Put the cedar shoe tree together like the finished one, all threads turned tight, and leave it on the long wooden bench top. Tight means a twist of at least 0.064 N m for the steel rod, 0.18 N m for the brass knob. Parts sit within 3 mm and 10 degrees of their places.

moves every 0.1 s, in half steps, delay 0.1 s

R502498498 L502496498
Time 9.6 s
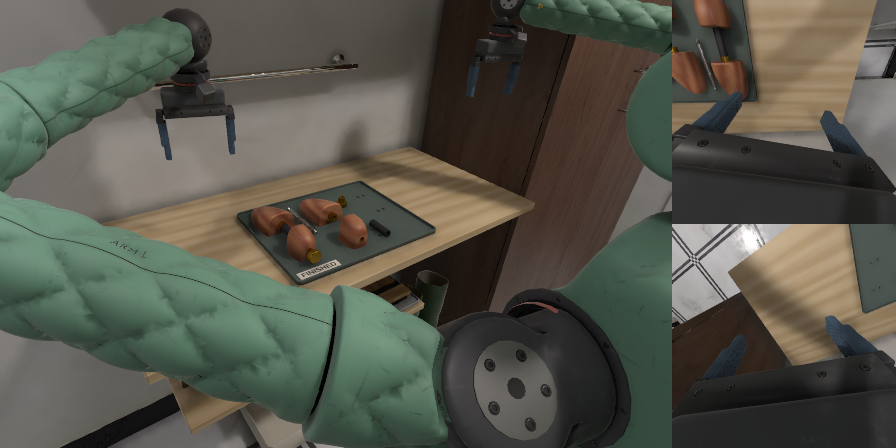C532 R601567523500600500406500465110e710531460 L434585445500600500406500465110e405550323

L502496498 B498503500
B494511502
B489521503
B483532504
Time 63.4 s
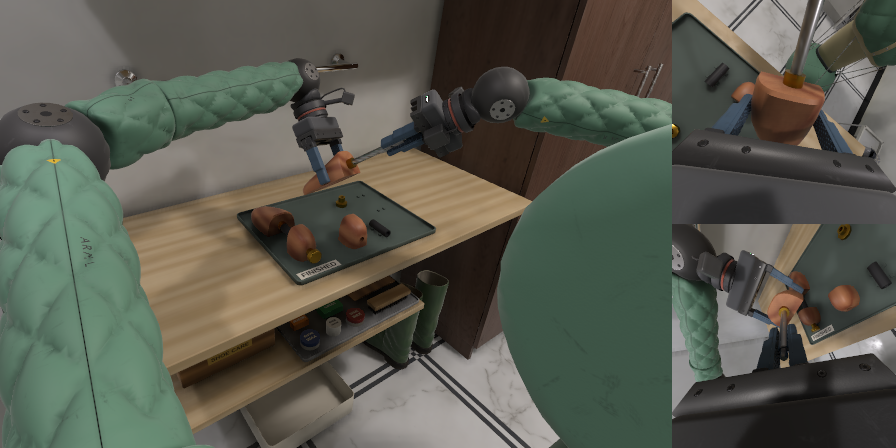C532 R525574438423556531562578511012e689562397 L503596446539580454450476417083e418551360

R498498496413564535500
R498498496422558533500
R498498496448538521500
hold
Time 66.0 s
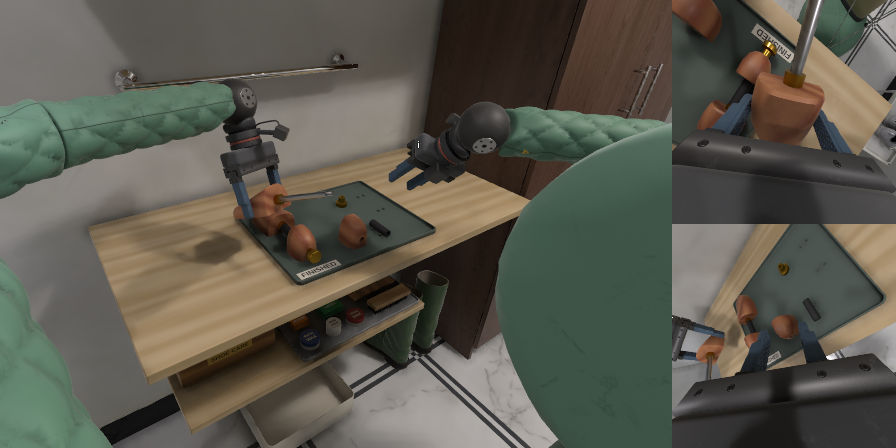C532 R536601452450573547587540529040e688564399 L464611434526593474444493417083e392551338

R491594538533464448500e443502545 L388538466520508512500
R494584524523474464500e455508535 L396538470520506512500
R498574512512486480500 L414544475518506512500
R498552504504494492500 L438548481516504514500
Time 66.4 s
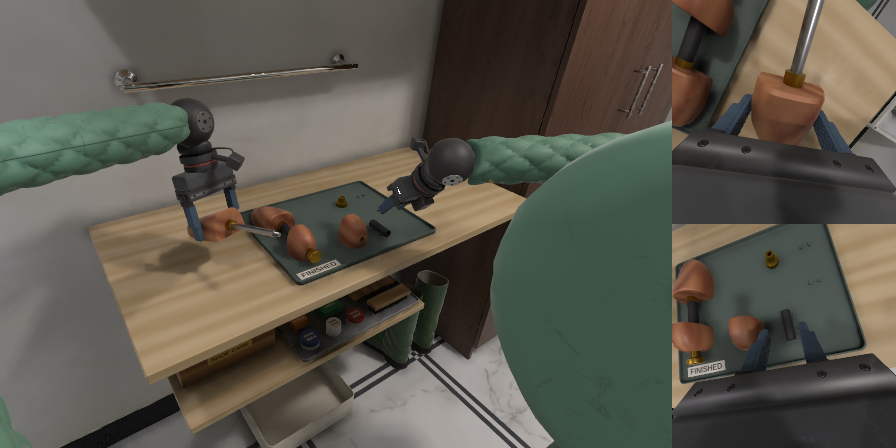C532 R534620459463576553583502555040e679563406 L441620428517598486441499419083e379553322

R500534500 L462554489514502516500
R500518498 L480558498514500516500e498514502
L494554500512500514500e506510514
L496546500510500514500
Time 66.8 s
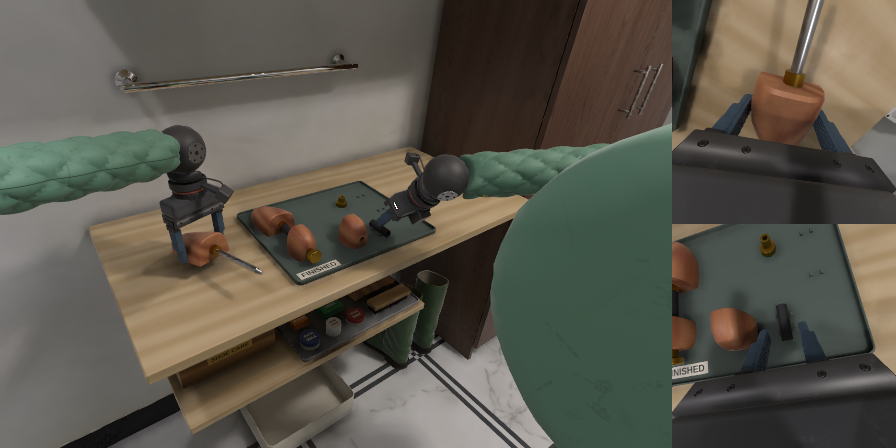C532 R534628459463577553583501556040e677566408 L434632426505600496440500420083e374556316

L498530500508500510500
L498516498
L498504498502500500500
hold
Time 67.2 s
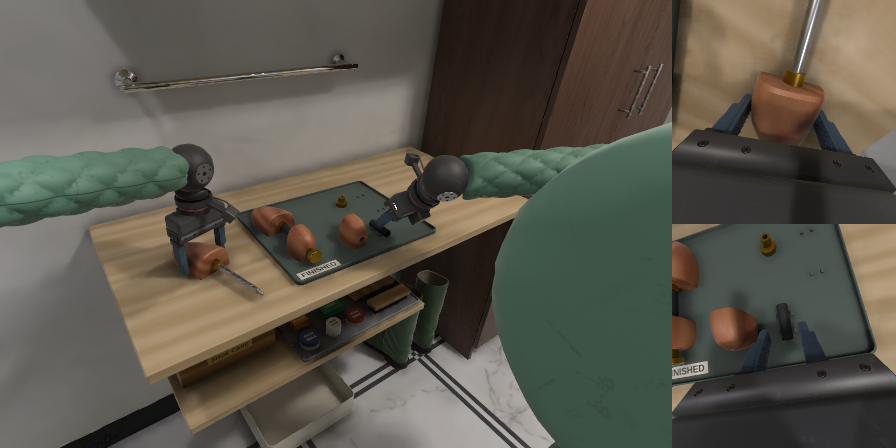C532 R534627459463577553583501556040e677566408 L433638427499600500440500420083e374557317

hold
R500498498
hold
hold
hold
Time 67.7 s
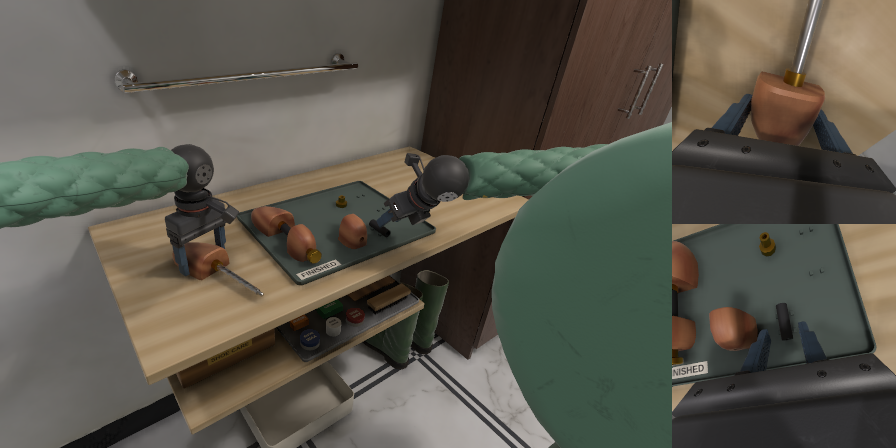C532 R534628459463577553583501556040e677566408 L433638427500600501440500420083e374557317

hold
hold
hold
L502498498
hold
L500496498
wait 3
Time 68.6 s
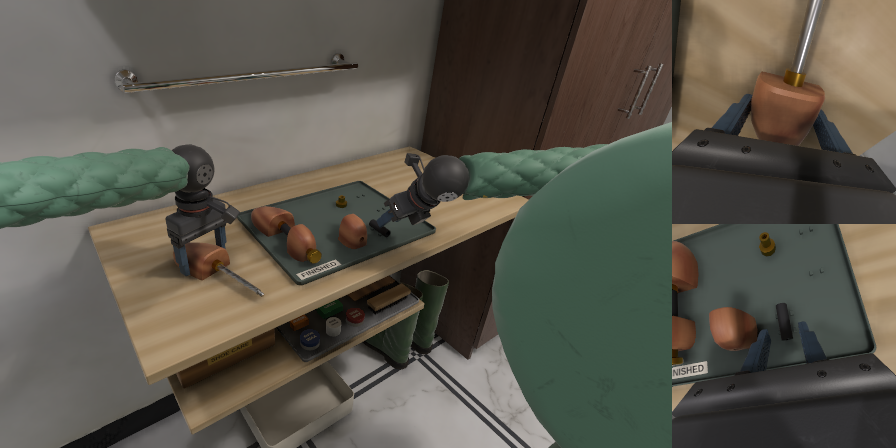C532 R534628459463577553583501556040e677566408 L433638427500600501440500420083e374557317

L500498496
L500500496
L500502498
hold
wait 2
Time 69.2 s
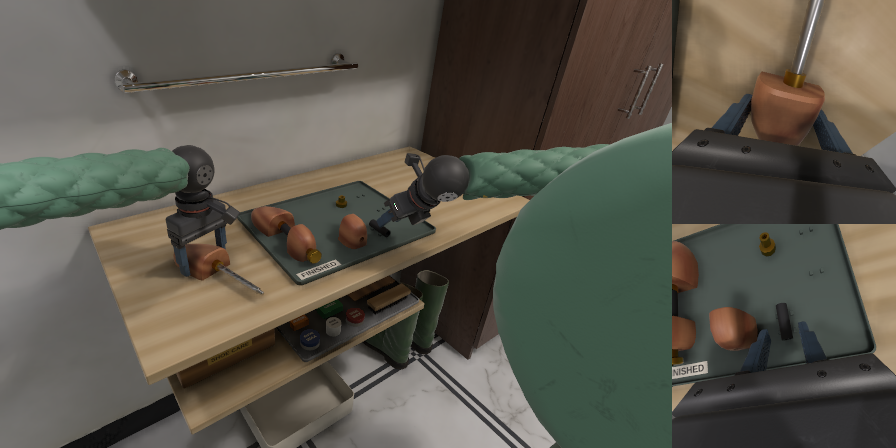C532 R534628459463577553583501556040e677566408 L434639427500600500440500420083e374558317

R496500502
R492506506
R488516512502500498500 L498500498
R486524518
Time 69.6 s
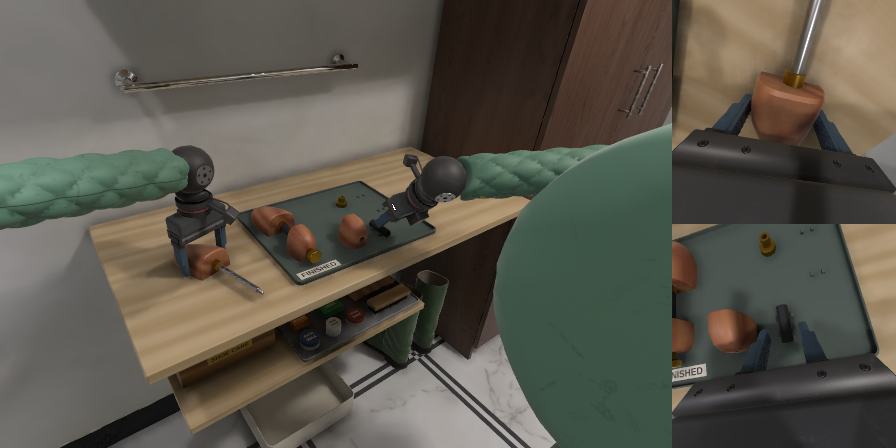C532 R533629461463577553583501556040e676566409 L434639427500600500440500420083e374558317

R484528522e466506523
R484528520e468502522
R488518512e478502516 L500498498
R494508506e484508512
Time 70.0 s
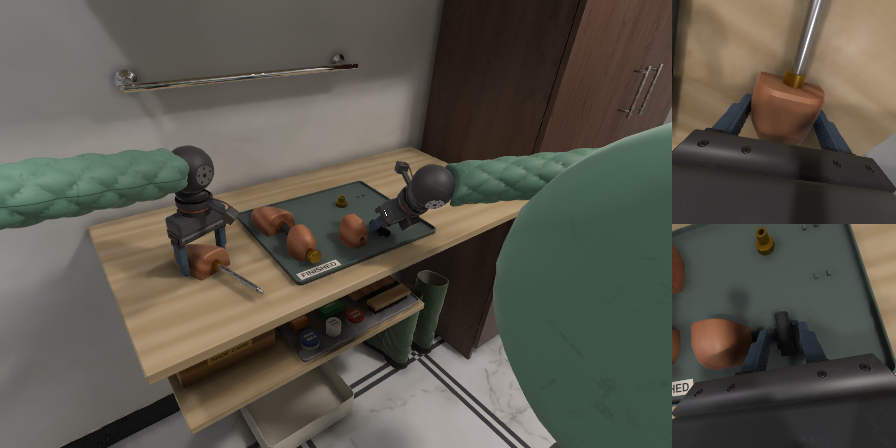C532 R530635465464577553583500556040e672567412 L434639427500600501440500420083e374558317

R498500502
hold
hold
R498496498500500500472
hold
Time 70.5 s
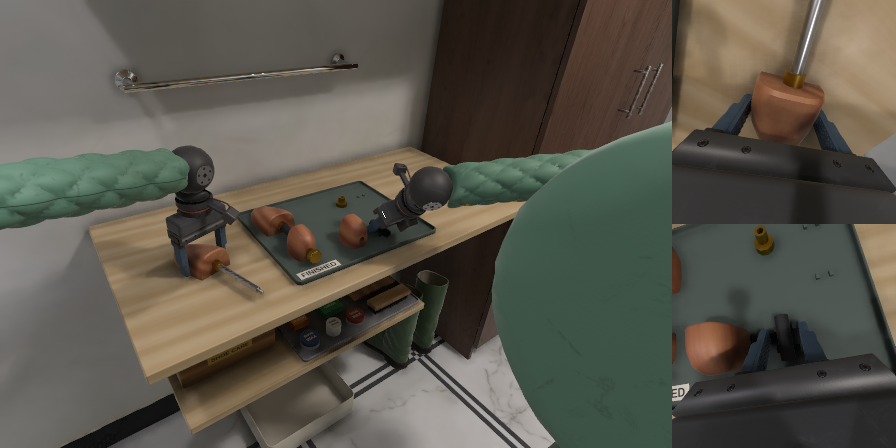C532 R530636466464577553583500556040e671568412 L434639427500600501440500420083e374558317

L498500496
R500498496
hold
L500498498
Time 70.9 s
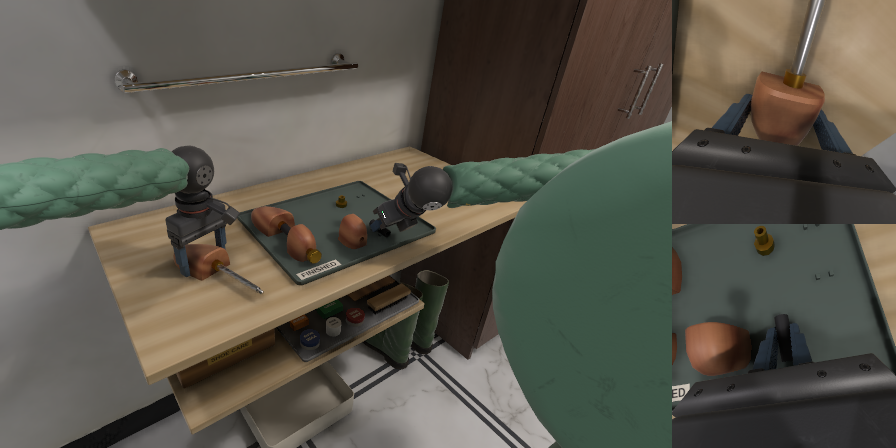C532 R530636466464576553583500556019e671568412 L434639427500600501440500420083e374558317

hold
L500500498
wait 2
R498486498 L498498498
R498472498
R498448498
R498428496e496474498
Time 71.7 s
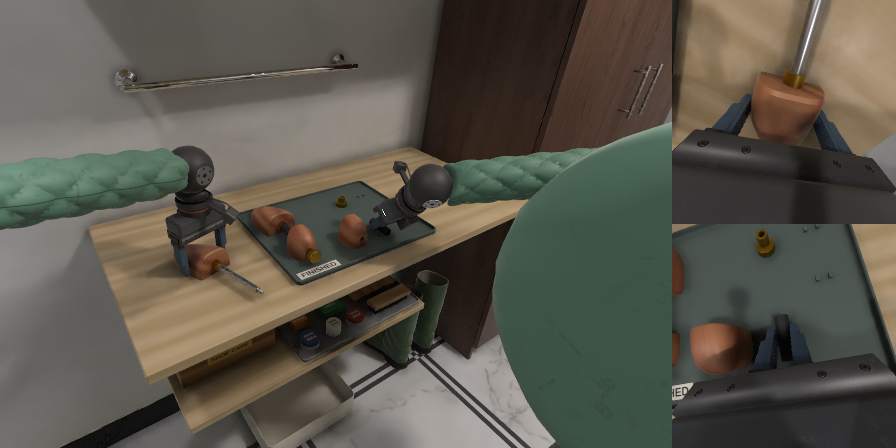C532 R530634466464577553583500556019e671567412 L434639427500600501440500420083e374558317

R490420484500498500500e488466500
R480424468500496500500e482470504
R463446445500494500500e472474512
R449466423500490500500e458480519
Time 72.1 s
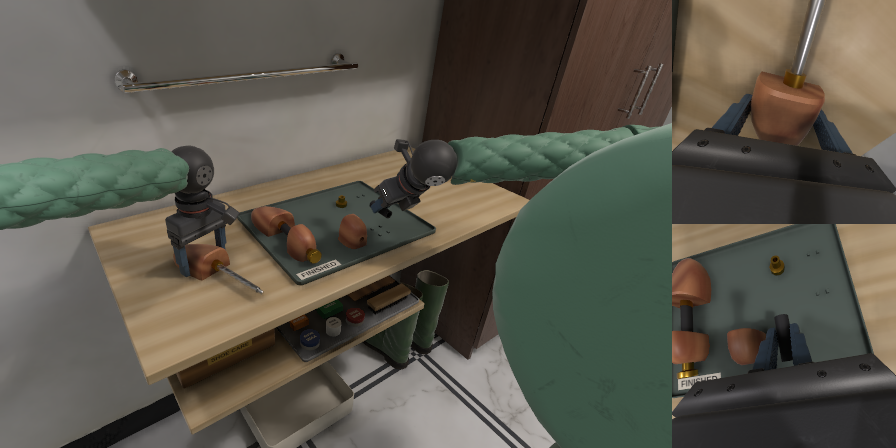C532 R528620463463577553582500557019e671561411 L433639427500600501440500420083e374558317

R435488405500488498500e450480527 L500500498
R430496395500488498500e438484533
R426500391500488500500e429486535
R428502393500486500500e427488535
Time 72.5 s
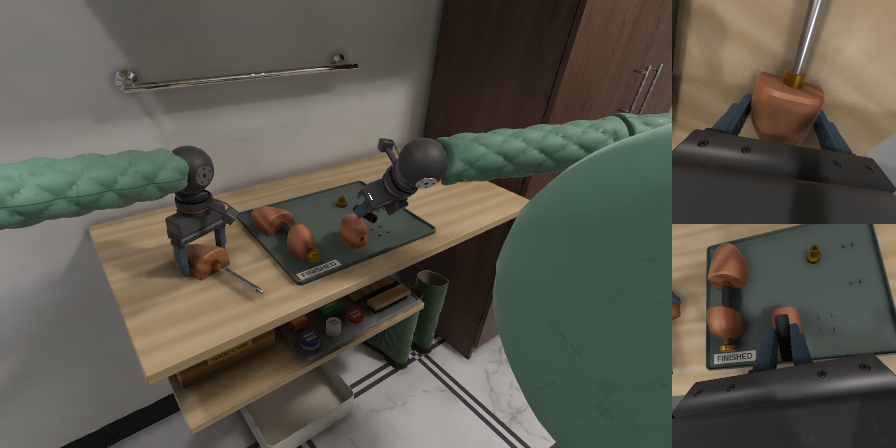C532 R516616445460577550577499563019e663556415 L433639427500600501440500420083e374558317

R430502395500486500500e422482533
R428502391500486500500e415484535 L500498498
R426502389500486500500e407486535
R428500391500486500500e400490533
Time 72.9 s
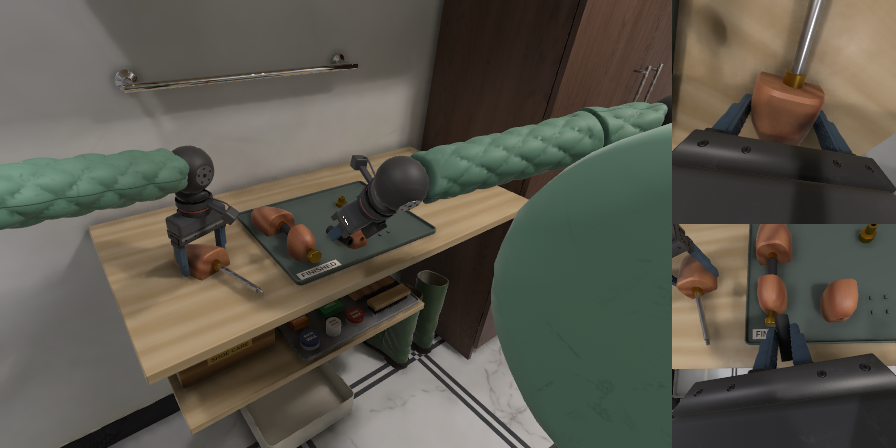C532 R502617423455577546571499570019e648552421 L434639427500600501440500420083e374558317

R428502393500488500500e394488530
R432504397500488502500e392490524
R439512413500488502500e404500521
R449524431500490500500e418514521
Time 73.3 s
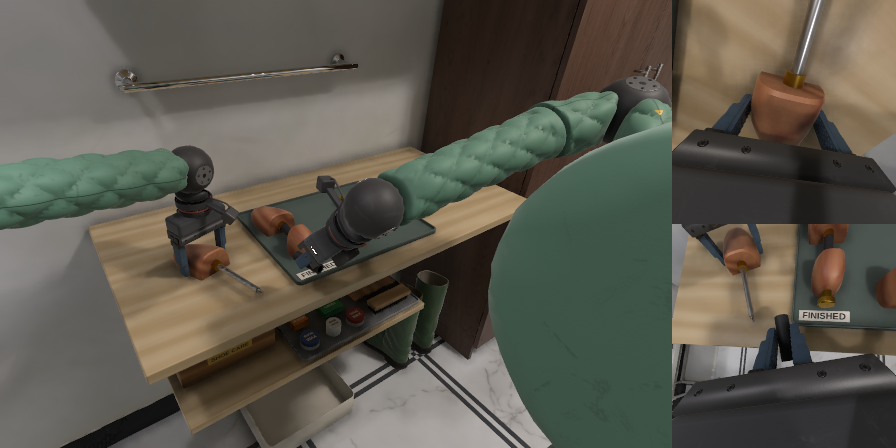C532 R487618402451576542565499576019e626548426 L433639427500600501440500420083e374558317

R465542461500494500500e436530517
R478554484e458542517 L502498498
R488556500e476546516
R492550504e486544514
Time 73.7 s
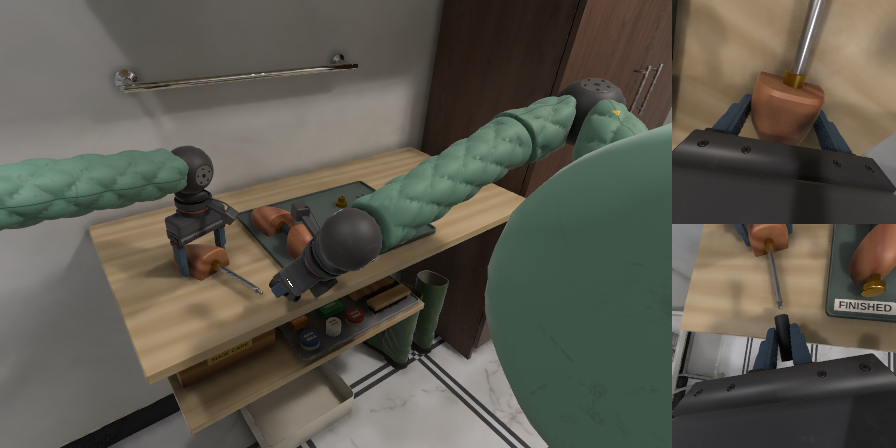C532 R478626392449576540561499579019e612552429 L433639427500600501440500420083e374558317

R496534504e494534510
R498522502e494524506
hold
hold
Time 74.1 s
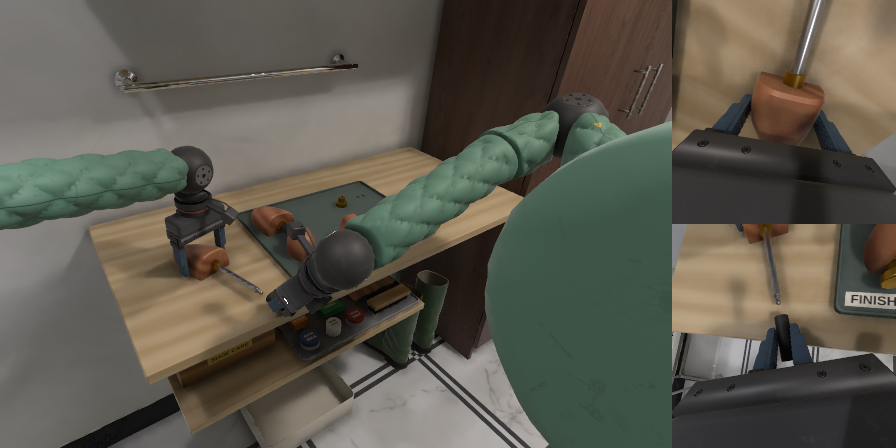C532 R477634393449576540561499579019e609558431 L433639427500600501440500420083e374558317

hold
hold
R502498500
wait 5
R504498500
hold
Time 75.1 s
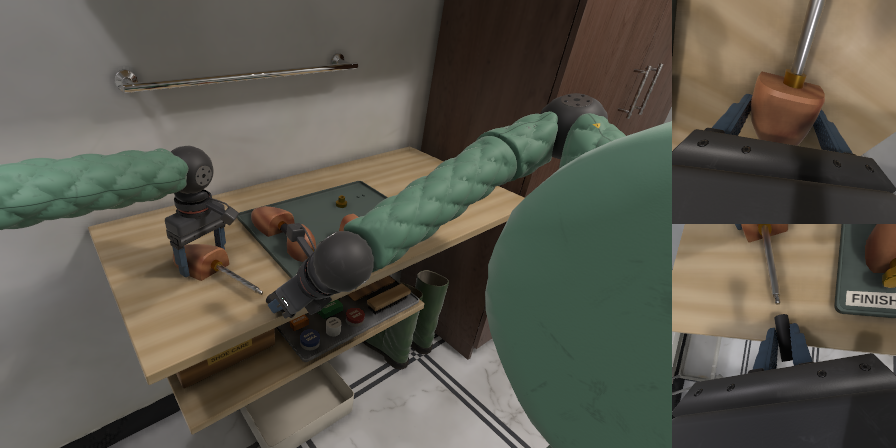C532 R477635393449576540561499579019e609558431 L433639426500600501440500420083e374558317

hold
hold
R500496500
R496496502
R494496504
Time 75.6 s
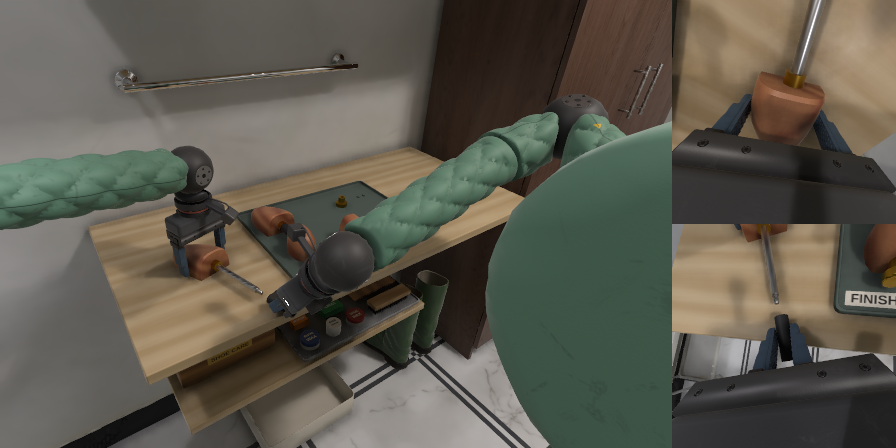C532 R477635394449576540561499579019e610558431 L433639427500600501440500420083e374558317

R494496504498500502500
R494494506
R494494506
R492496506
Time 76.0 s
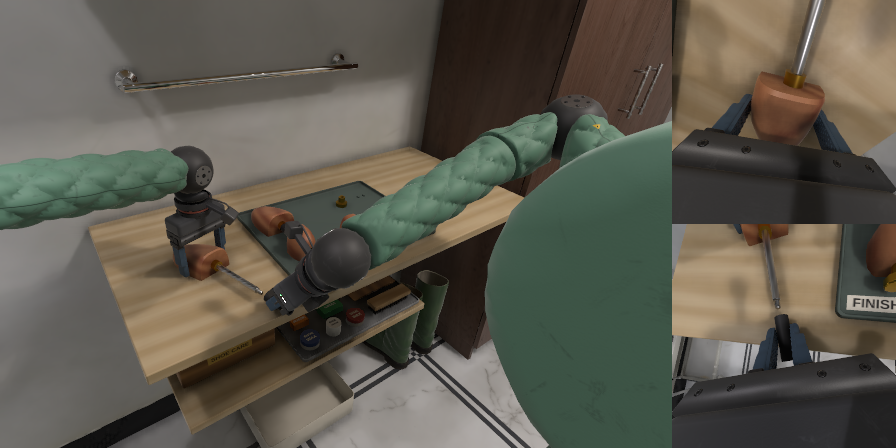C532 R475635395449576539561500579019e609558431 L433639427500600501440500420083e374558317

R492496504
R492498504
R494498506
R494498506e492502500
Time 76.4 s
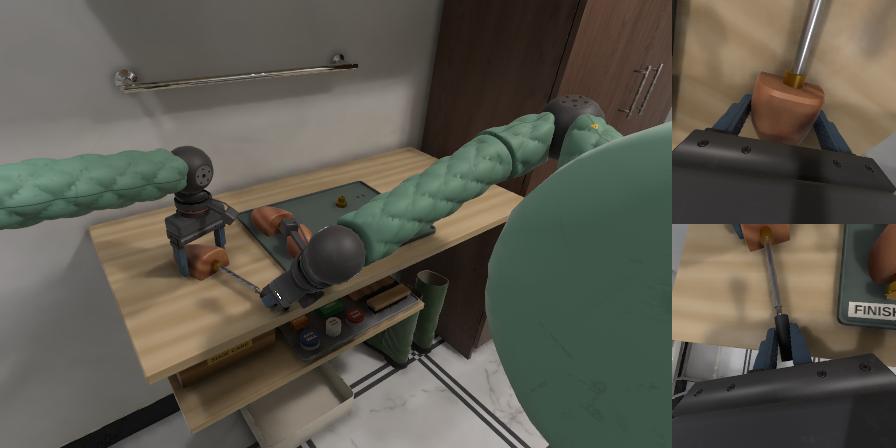C532 R473634396449576539561500579019e608558431 L433639427500600501440500420083e374558317

R492496506
R492496506
R492496506
R492498506
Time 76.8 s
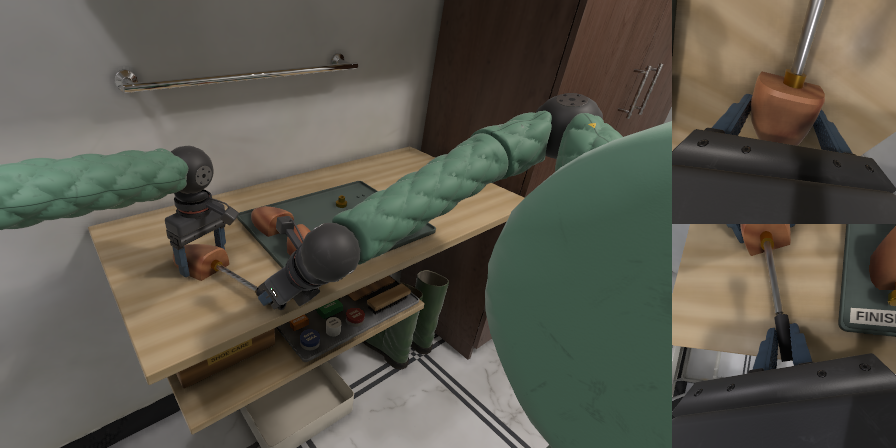C532 R472634398449576539561500579019e607558431 L433639427500600501440500420083e374558317

R492498506
R502496498
L504498498500500500500
R504498498
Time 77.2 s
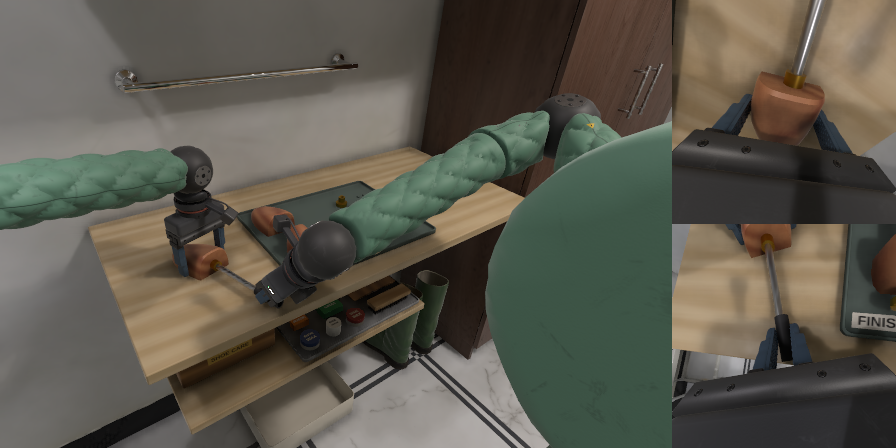C532 R471634398449577539561500579019e606558431 L433639427500600501440500420083e374558317

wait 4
R502498500
R502498502
R502496502
R500494500
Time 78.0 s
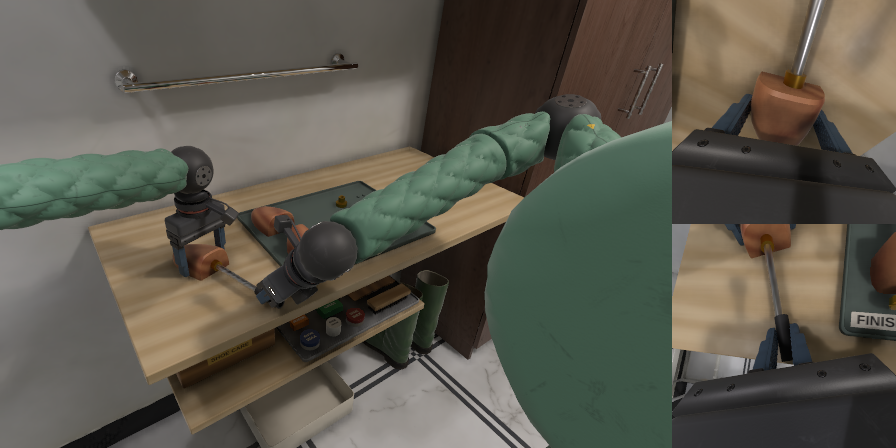C532 R471634398449576539561500579019e607558431 L433639427499600501440501420083e374558317

hold
R498496498
R498498498
R498498498
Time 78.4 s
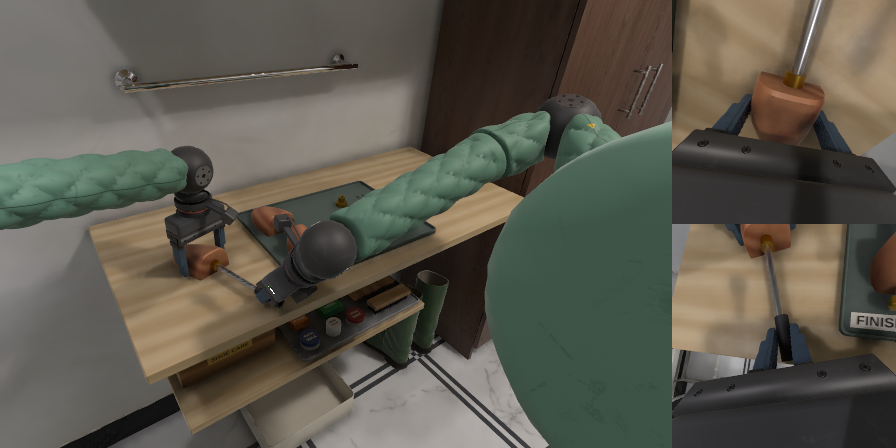C532 R471634398449577539561500579019e607558431 L433639427499600501440500420083e374558317

R498498498
R498500500
R500502502
hold
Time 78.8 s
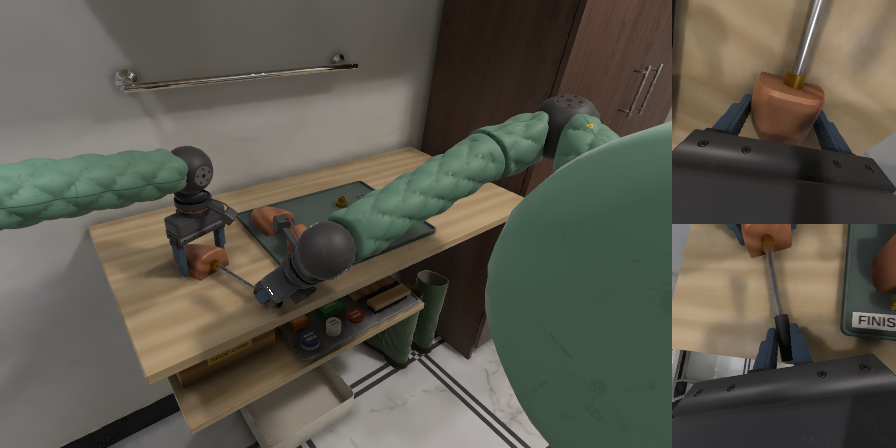C532 R470634398449577539561500579019e606558431 L433639427499600501439500421083e374558317

R500500504
R500498504
R500498504
R500496504
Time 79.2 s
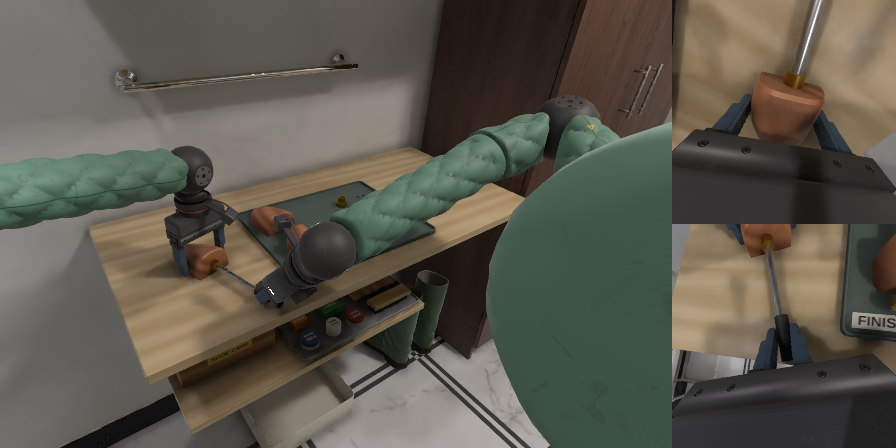C532 R470634398449577539561500579019e607559431 L433639427499600501440500420083e374558317

hold
R498498502
R496498500
hold
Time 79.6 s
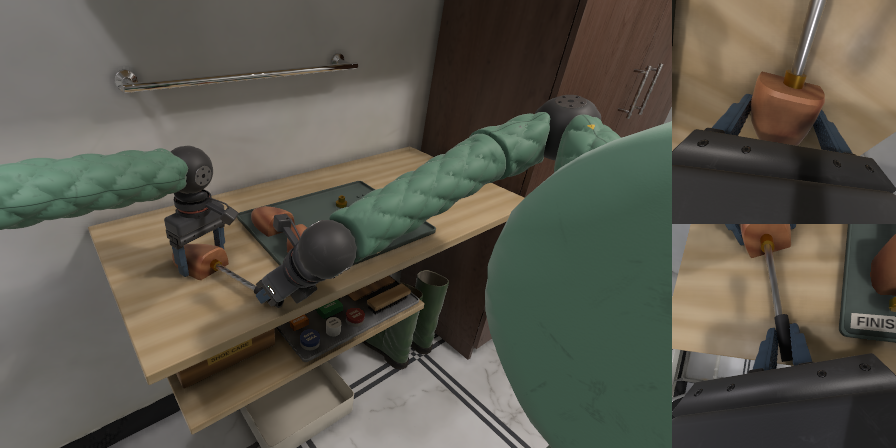C532 R470634399449577539561500579019e607559431 L433639427499600501440501420083e374558317

L506500496
hold
L506498496
R496498506
R492498508
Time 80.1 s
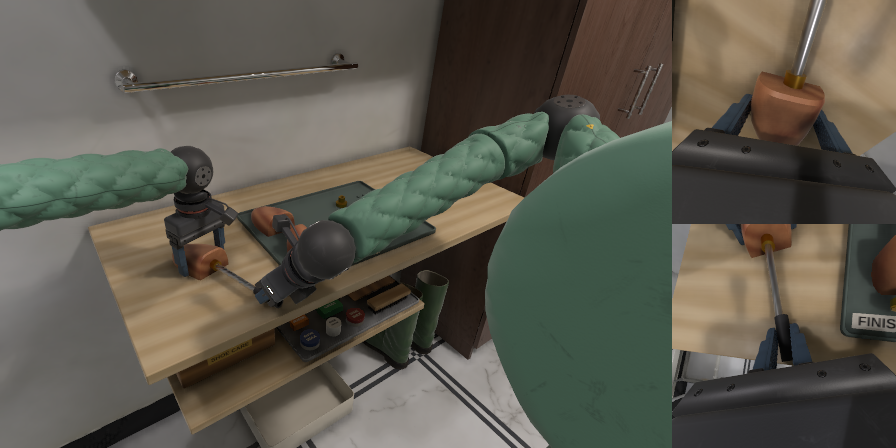C532 R470634398449577539561500579019e606558431 L433639427499600501439501420083e374558317

R502498498500500500500
R504498498
hold
hold
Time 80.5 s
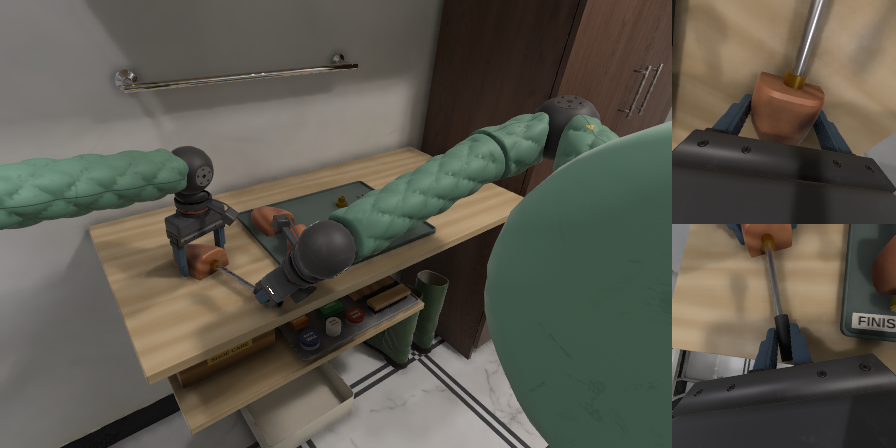C532 R470634398449577539561500580019e606559431 L433639427499600501440500420083e374558317

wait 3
R502498502502502502500 L504500498
R502498504
hold
R500496504 L504498496
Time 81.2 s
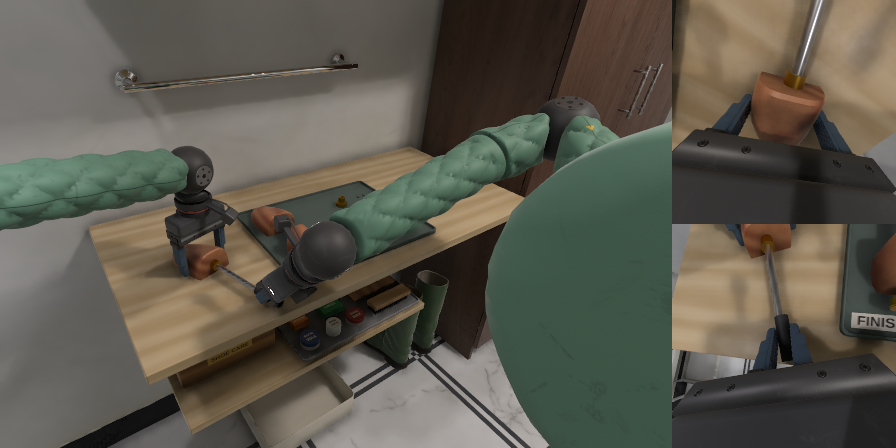C532 R470634398449576539561500579019e607559432 L433639427499600501440500420083e374558317

R498496502
R496494500
R496496500
R496498500
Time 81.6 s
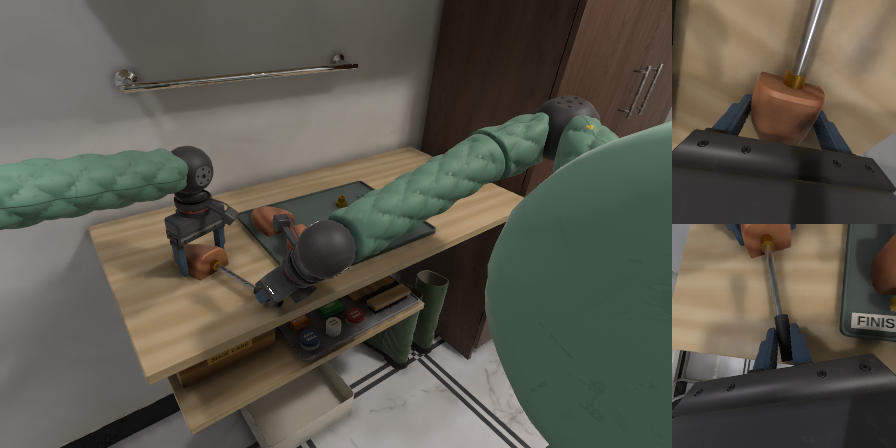C532 R470634398449577539561500579019e606559431 L433639427499600501440500420083e374558317

R496500502
R496500502
R498502504
R498502506 L506500498
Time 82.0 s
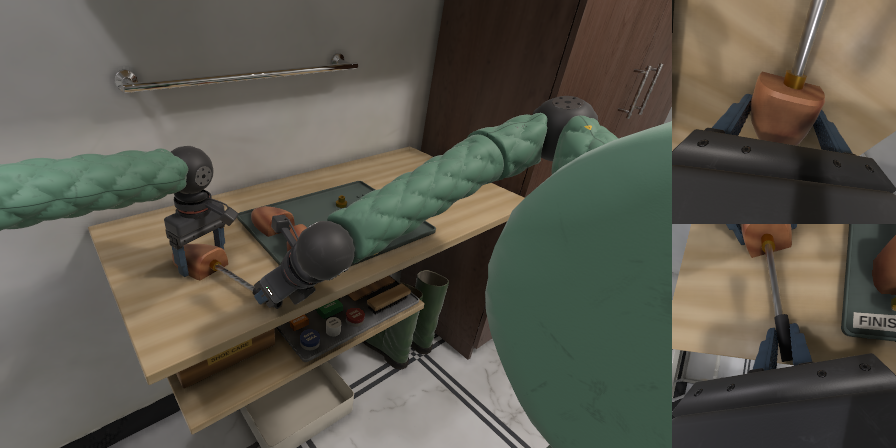C532 R470634398449577539561500579019e606559432 L433639427499600502439500421083e374558317

R500502508
R500500508 L506500496
R500498508
R498496508
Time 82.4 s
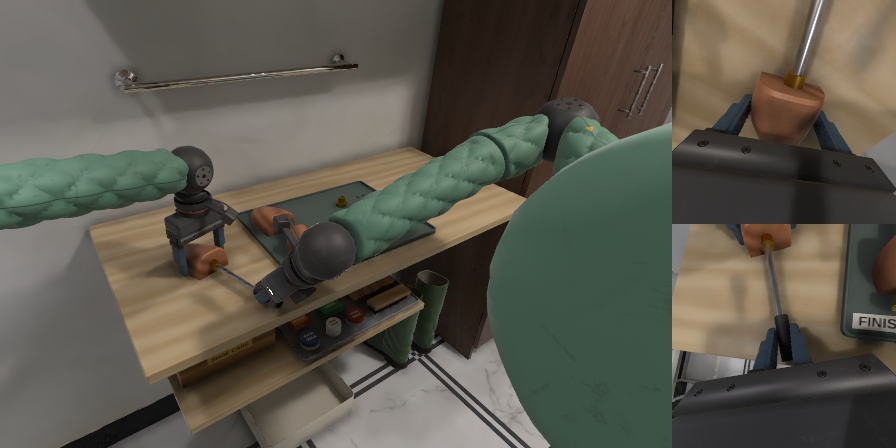C532 R470634398449576539561500579019e606560432 L433639427499600502440500420083e374558317

R498496506
R496496504 L506498496
R494498502
hold
